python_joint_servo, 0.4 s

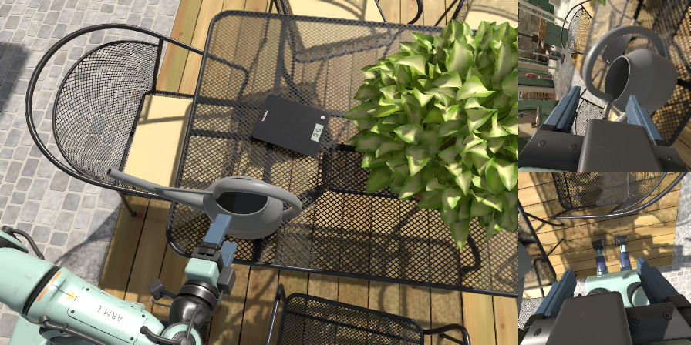R joints -46 24 5 55 -24 109 43, 297 15 1103, 0 0 -100, 0 -100 0, 94. L joints 11 -14 26 119 -76 88 35, 246 371 1047, 13 86 -49, 14 -51 -85, 72. Torso joints 201. Camera 333 284 1696, -6 33 -94, 99 14 -1
right.servo_j([-0.808, 0.414, 0.084, 0.956, -0.421, 1.900, 0.743])
right.gripper.move(0.094)
left.servo_j([0.184, -0.244, 0.450, 2.073, -1.327, 1.531, 0.615])
left.gripper.move(0.072)
torso.move(0.201)

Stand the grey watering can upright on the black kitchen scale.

left.servo_j([0.250, -0.126, 0.491, 2.284, -1.657, 1.706, 0.946])
